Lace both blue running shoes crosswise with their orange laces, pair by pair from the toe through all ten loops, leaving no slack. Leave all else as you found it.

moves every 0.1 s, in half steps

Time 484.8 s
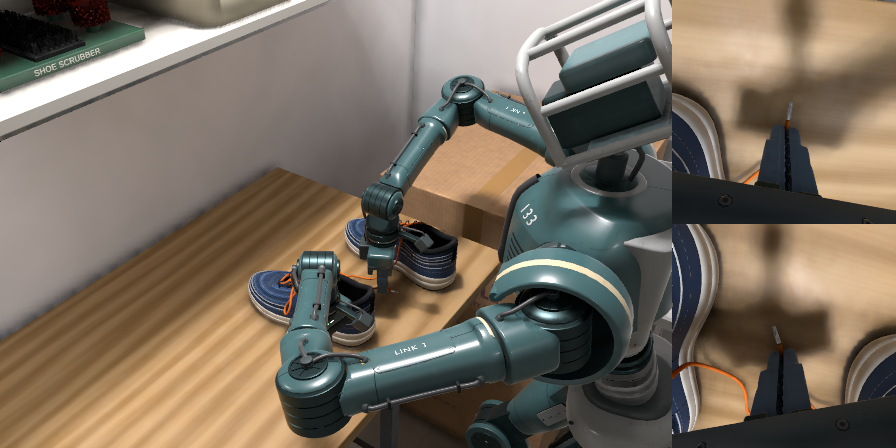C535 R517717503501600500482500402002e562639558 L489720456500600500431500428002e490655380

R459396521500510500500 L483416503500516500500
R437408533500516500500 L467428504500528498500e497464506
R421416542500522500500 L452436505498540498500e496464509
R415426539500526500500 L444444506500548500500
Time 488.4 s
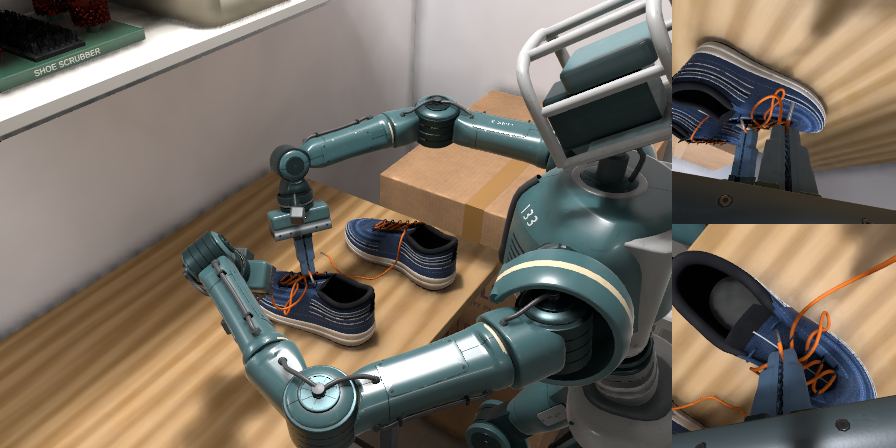C535 R480699492511595471405501468002e544641535 L462687466522579557403511522002e492654372

R507502493500502500500
R503504492
R501504494
R500502498502500500500
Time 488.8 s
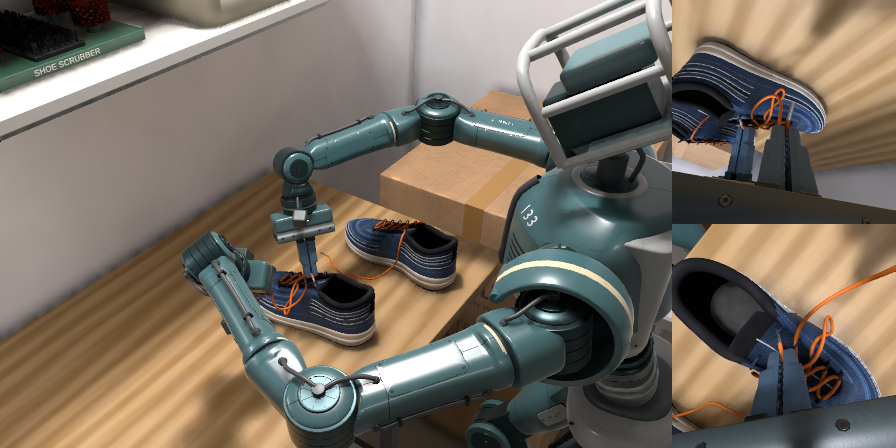C535 R481699491510595471405501468002e545640536 L462687466522579557403511522002e492654372

R502500500514506503500
R502500502526512505500
R501502504531514506500
R501500504534516504500
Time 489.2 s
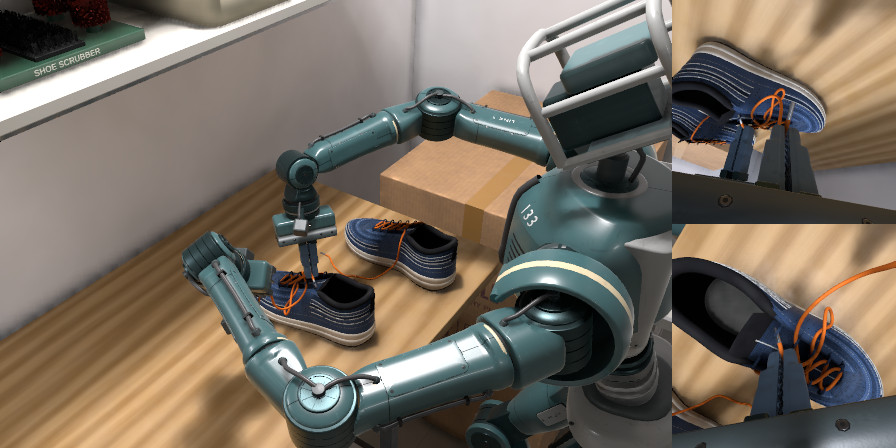C535 R482699491506599486403502475002e544636534 L463687466522579557403510522002e492654372

R501500504534516504500
R502500502534516504500
R504500503533516506500
R504500501533516506500e490474457
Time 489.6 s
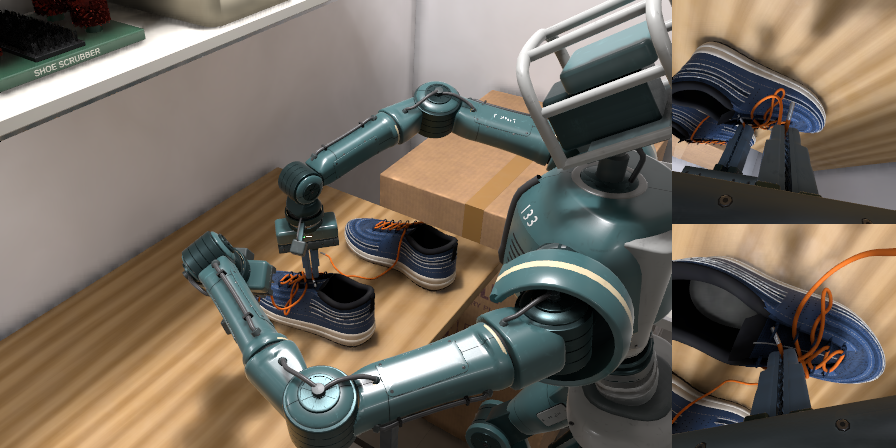C535 R482700491503599510401504488002e542631527 L462687466522579557403511522002e492654372

R502500498532514504500
R502500498532514504500
R504502499533516506500
R504500499529512505500
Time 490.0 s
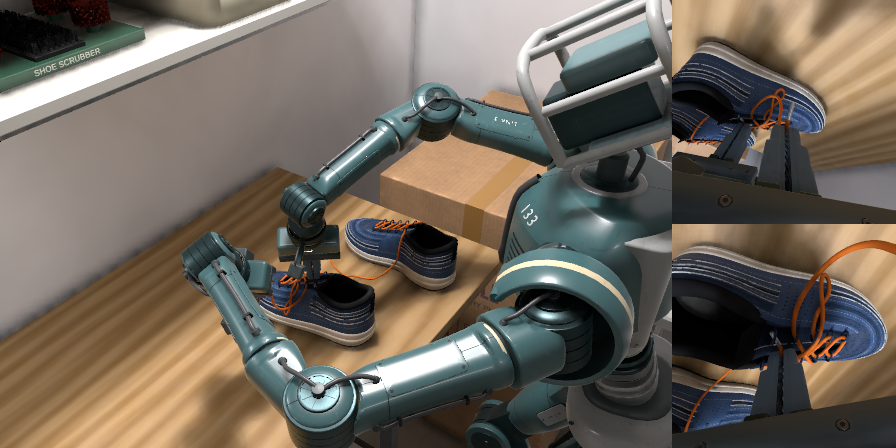C535 R483700491502594533400502501002e540628516 L462687466522579557403511522002e492654372

R500500498515494507500
R498500498499476508500
R498500498490468508500
R499500494488468508500e514480535
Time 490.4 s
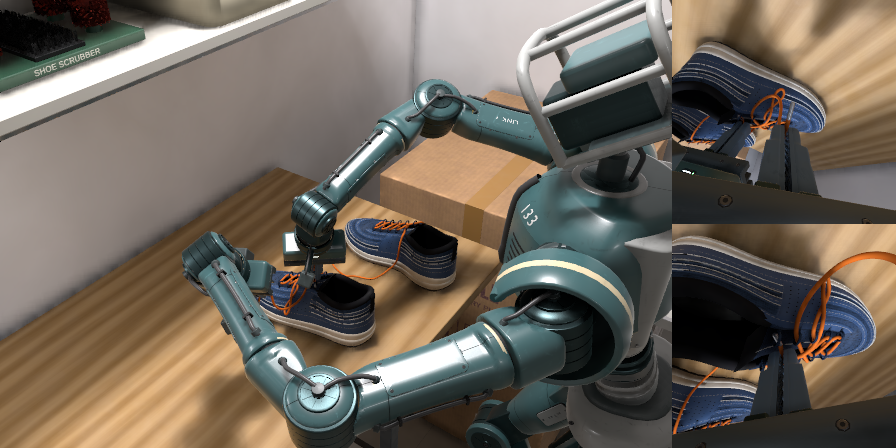C535 R483700491492593537401496488002e541626518 L463687466522579557403510522002e492654372

R499502492481476505500
R501504494471484503500
R503506496463492501500
R503506496464498499500
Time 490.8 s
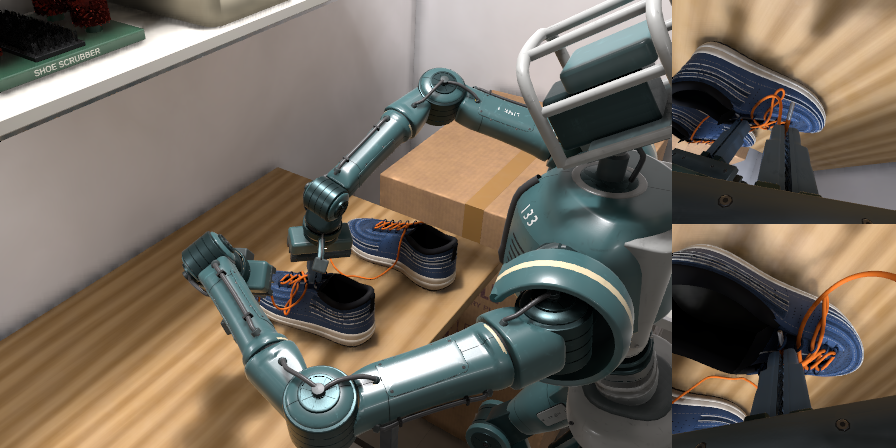C535 R483700489484597517403489477002e544626529 L462687466522579557403511522002e492654372

R501502496476500500500
hold
hold
hold
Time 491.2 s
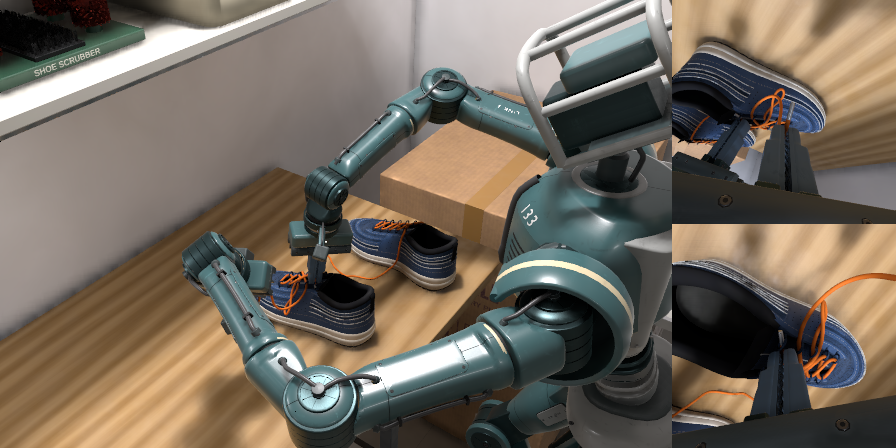C535 R483701489484599506403486478002e546628534 L462687466522579557403511522002e492654372

hold
hold
hold
R500500500500498500510
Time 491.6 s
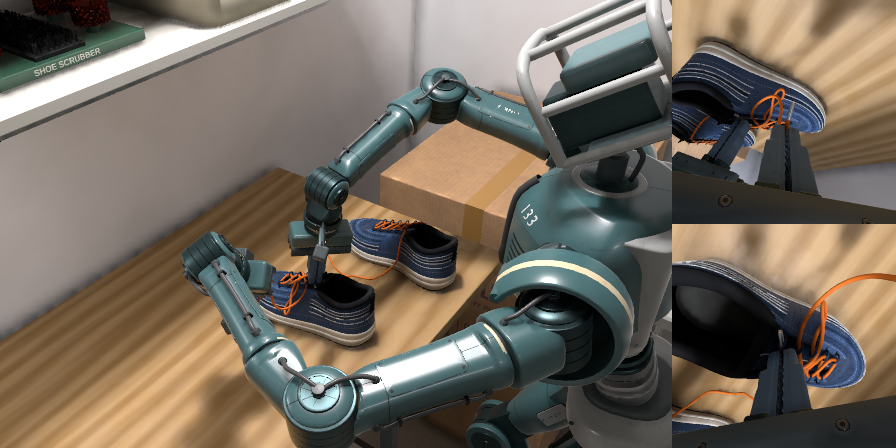C535 R483701489484599506403486478002e546628534 L462687466522579557403510522002e492654372

R500500500500498500506
R502502500500500498500
hold
R500496500
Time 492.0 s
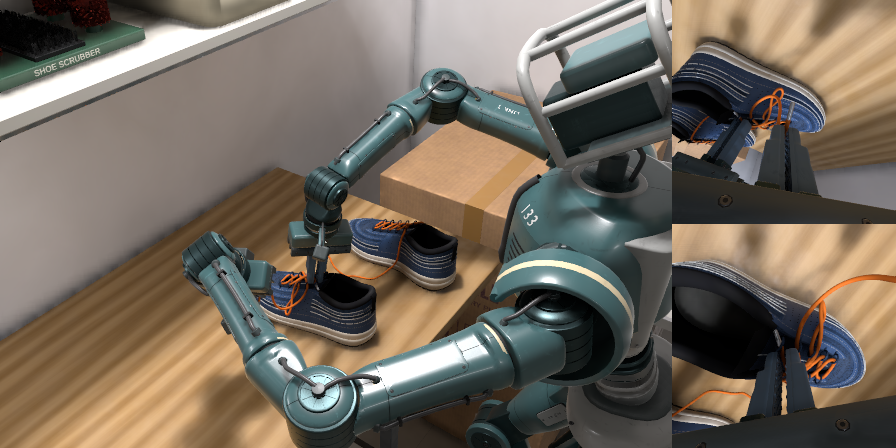C535 R483701489485599506403487478006e546628534 L463687466522579557403510522002e492654372

R500486500502500498500
R499482504509504496500
R497486506520508493500
R497490506528510489500
